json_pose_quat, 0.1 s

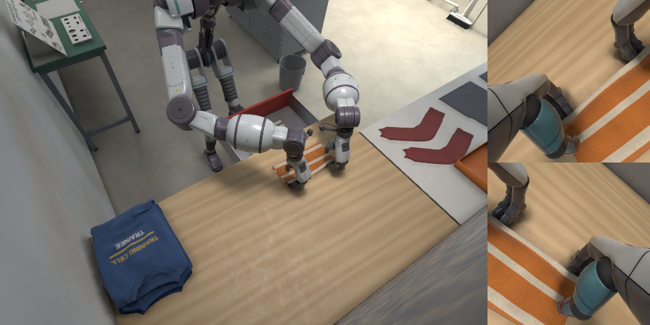R 804 -27 839, -42 -4 -91, 90 8 -42, 45, tips 21 25 154, 30 91 155, 6 91 155. L 813 177 839, -41 7 -91, -90 13 42, 45, tips 21 -25 153, 30 -91 154, 6 -91 154. Base. Camera 1301 -560 1971, -49 28 -83, 50 87 0
{"right": {"position": [0.804, -0.027, 0.839], "rotation": [0.144, -0.658, -0.722, 0.157], "gripper": 0.045, "thumb": [0.021, 0.025, 0.154], "index": [0.030, 0.091, 0.155], "middle": [0.006, 0.091, 0.155]}, "left": {"position": [0.813, 0.177, 0.839], "rotation": [0.137, 0.639, -0.739, -0.163], "gripper": 0.045, "thumb": [0.021, -0.025, 0.153], "index": [0.030, -0.091, 0.154], "middle": [0.006, -0.091, 0.154]}, "base": [0.000, 0.000, 0.000]}

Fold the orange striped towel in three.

{"right": {"position": [0.806, -0.027, 0.838], "rotation": [0.141, -0.659, -0.723, 0.152], "gripper": 0.046, "thumb": [0.021, 0.025, 0.153], "index": [0.029, 0.092, 0.155]}, "left": {"position": [0.814, 0.177, 0.839], "rotation": [0.134, 0.640, -0.740, -0.159]}}
